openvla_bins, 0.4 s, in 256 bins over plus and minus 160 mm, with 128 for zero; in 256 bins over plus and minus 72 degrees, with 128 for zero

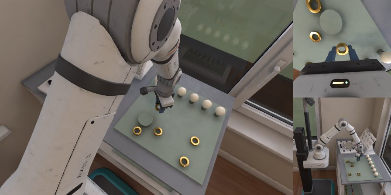R 61 43 706, -8 55 83, -30 -81 51, 39. Base. Camera 671, 8 -56 -82

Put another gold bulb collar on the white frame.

60 95 133 128 128 128 67 128 128 128
